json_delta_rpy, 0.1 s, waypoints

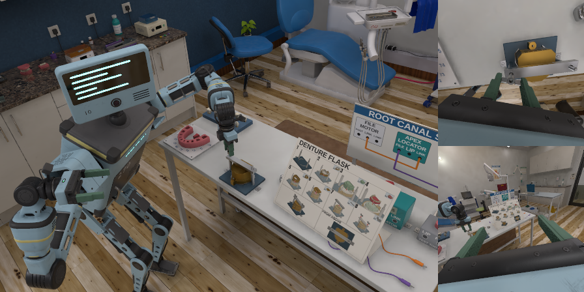R 325 -369 1274, 87 48 -7, 48 -86 13, 110. L 500 208 988, 0 0 -100, 69 -72 0, 39. Base. Camera 987 -943 1969, -34 72 -61, 93 35 -9

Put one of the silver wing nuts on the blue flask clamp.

{"right": {"position": {"x": -0.2, "y": 0.0, "z": -0.5}, "rotation": {"roll": -0.1, "pitch": 0.0, "yaw": -0.1}}, "left": {"position": {"x": 0.3, "y": 1.0, "z": -2.6}, "rotation": {"roll": 0.0, "pitch": 0.5, "yaw": 0.7}, "grip": 0.26}, "base": {"forward": 0.6, "left": 0.0, "turn_left": 0.0}}
